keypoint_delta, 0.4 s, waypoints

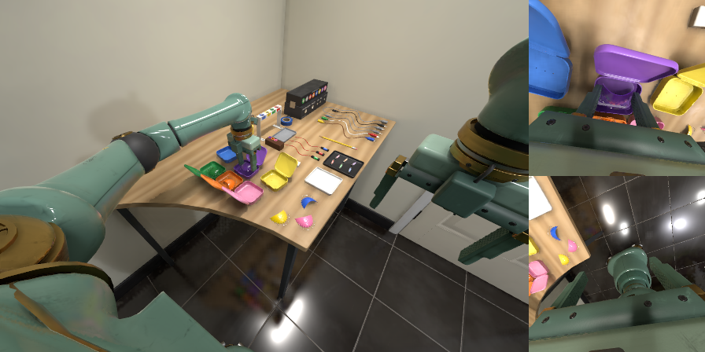R 226 242 144, 0 100 0, 68 0 -74, 110. L -63 450 516, 7 100 -5, 78 -8 -62, 53. Camera 479, 0 70 71, 100 0 0

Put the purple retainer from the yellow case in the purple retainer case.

L508508493483507513490496508
